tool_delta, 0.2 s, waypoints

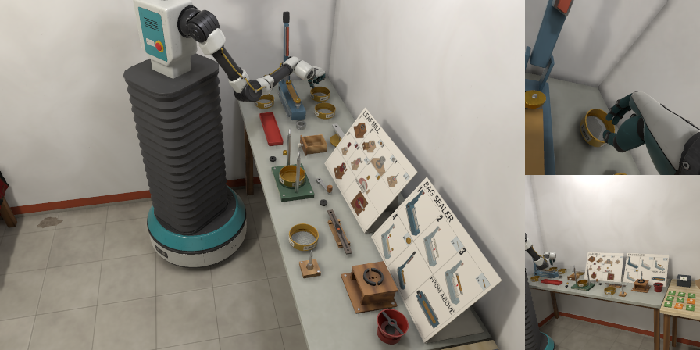R 263 1109 2034, 17 94 29, 48 -34 81, 18, tips 15 31 124, 23 63 125, 6 63 125, -10 40 66, -21 39 60. Base. Camera 1215, 0 65 76, 100 0 0

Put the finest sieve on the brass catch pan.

R492493537503499501501t500500500m500501500r500500500l500500500 B500500500
